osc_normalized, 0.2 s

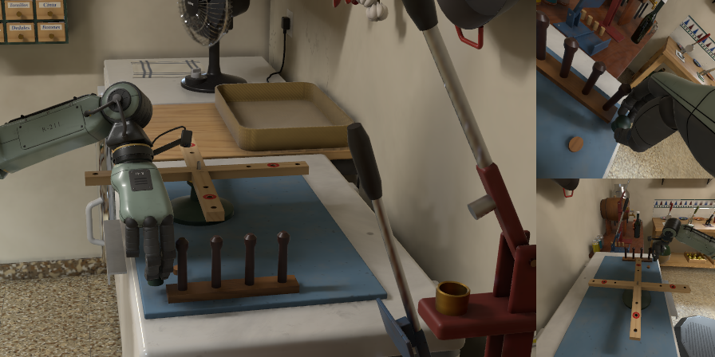R 561 -96 62, 0 0 -100, 32 -95 0, 21, tips 20 37 148, 31 78 149, 8 77 149, -13 48 74. Base. Camera 758 -1337 681, -1 94 -35, 100 2 3

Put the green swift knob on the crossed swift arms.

[0.002, -0.001, 0.063, 0.000, 0.000, 0.000, 0.89, 0.000, 0.000, 0.000, 0.000, 0.000, 0.000, 0.000, 0.000, 0.000, 0.000, 0.006, -0.018, 0.000, 0.000, 0.000]
